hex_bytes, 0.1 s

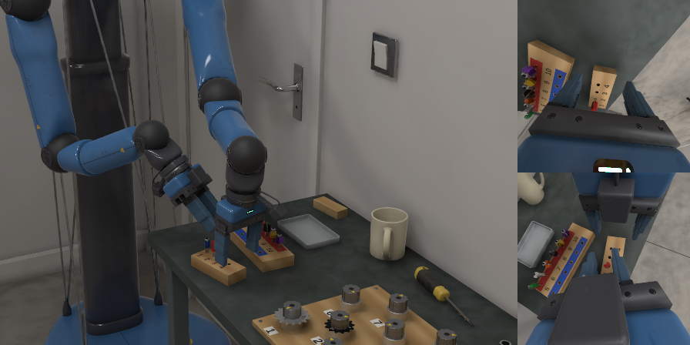R -85 782 1636, 61 72 -33, -47 0 -88, 30. L -39 820 1573, -9 99 10, -72 0 -69, 75. Camera 1671, 0 38 93, 100 -1 0

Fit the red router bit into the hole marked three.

7C7800834800800800AF680480286D80080080033B
